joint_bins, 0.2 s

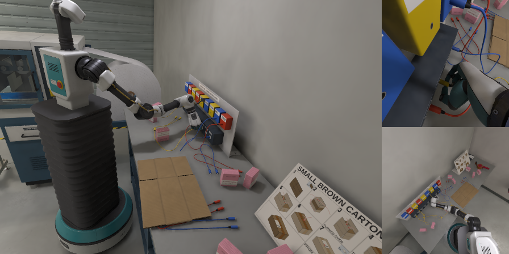R joints 29 31 63 -2 -89 127, 486 -588 67, 46 -6 -89, -63 -73 -28, 5, tips 17 33 105, 18 63 108, 7 43 65, -9 41 59, -21 38 54. Torso joints 435. Base. Camera -700 -1125 764, 79 40 -47, 50 -86 9

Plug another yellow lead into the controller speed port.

128 128 128 128 128 128 40 128 127 129 128 130 128 128 128 132 128 129 131 128 128 130 128 128 128 128
